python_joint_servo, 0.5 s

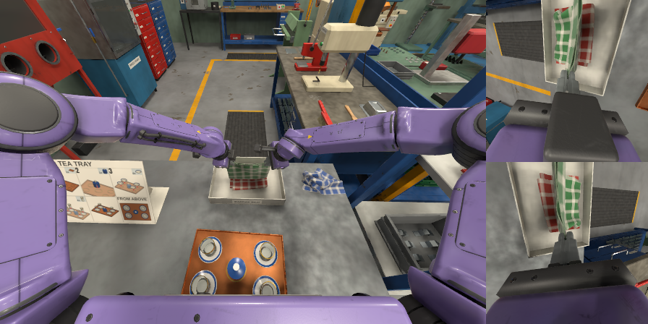R joints 129 25 36 106 93 34 -40, 562 -104 1020, 39 23 -89, 90 12 42, 3. L joints 131 11 33 101 -59 -28 -25, 565 53 1021, 38 -22 -90, -90 14 -42, 3. Torso joints 831. Base. Head 0 50. Camera 127 0 1542, 64 0 -77, 0 -100 0
right.servo_j([2.256, 0.443, 0.629, 1.854, 1.623, 0.588, -0.701])
right.gripper.move(0.003)
left.servo_j([2.294, 0.195, 0.584, 1.771, -1.037, -0.496, -0.441])
left.gripper.move(0.003)
torso.move(0.831)
base.move(0.000, 0.000, 0.000)
head.move(0.002, 0.872)

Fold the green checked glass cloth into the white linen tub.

right.servo_j([2.279, 0.397, 0.534, 2.033, 1.450, 0.472, -0.383])
right.gripper.move(0.001)
left.servo_j([2.350, 0.075, 0.477, 1.954, -1.194, -0.299, -0.240])
left.gripper.move(0.000)
